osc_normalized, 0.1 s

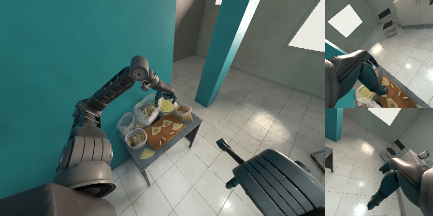R 454 70 485, 0 0 -100, 100 0 0, 96, tips 15 -12 123, 21 106 124, 4 106 125, -13 107 122. L 346 460 490, 0 0 -100, -100 6 0, 48, tips 15 -3 124, 15 -88 124, 6 -44 74, -10 -40 66. Base. Camera 188 76 869, 25 67 -70, 94 -34 0

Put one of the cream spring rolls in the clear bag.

[0.000, 0.000, 0.000, 0.000, 0.000, 0.000, -1.00, 0.000, 0.000, 0.000, 0.000, 0.000, 0.000, 0.000, 0.000, 0.000, 0.000, 0.000, 0.000, 0.013, 0.038, -0.134, -0.003, 0.000, -0.018, 0.29, 0.000, -0.033, -0.047, 0.006, 0.030, -0.036, 0.000, 0.000, 0.000, 0.000, 0.000, 0.000, 0.000, 0.000, 0.000]
